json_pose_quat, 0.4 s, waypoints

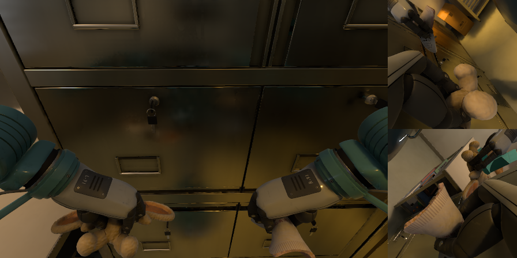R 314 -128 305, 17 0 -98, 3 100 1, 7, tips 16 23 124, 20 43 123, 4 47 125. L 314 123 303, 17 1 -99, -4 100 0, 12, tips 15 -23 124, 22 -49 125, 3 -50 126. Base. Head 0 32. Camera 130 1 615, 85 0 -52, 0 -100 0
{"right": {"position": [0.314, -0.128, 0.305], "rotation": [0.087, 0.016, 0.996, 0.004], "gripper": 0.007, "thumb": [0.016, 0.023, 0.124], "index": [0.020, 0.043, 0.123], "middle": [0.004, 0.047, 0.125]}, "left": {"position": [0.314, 0.123, 0.303], "rotation": [0.086, -0.019, 0.996, 0.003], "gripper": 0.012, "thumb": [0.015, -0.023, 0.124], "index": [0.022, -0.049, 0.125], "middle": [0.003, -0.050, 0.126]}, "base": [0.000, 0.000, 0.000], "head": [0.000, 0.551]}

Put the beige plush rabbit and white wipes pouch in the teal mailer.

{"right": {"position": [0.314, -0.129, 0.305], "gripper": 0.000, "thumb": [0.016, 0.032, 0.122], "index": [0.020, 0.040, 0.122], "middle": [0.005, 0.043, 0.123]}, "left": {"position": [0.315, 0.123, 0.303], "gripper": 0.000, "thumb": [0.016, -0.038, 0.121], "index": [0.020, -0.041, 0.122], "middle": [0.004, -0.044, 0.123]}, "base": [0.006, 0.095, 0.001], "head": [-0.003, 0.550]}
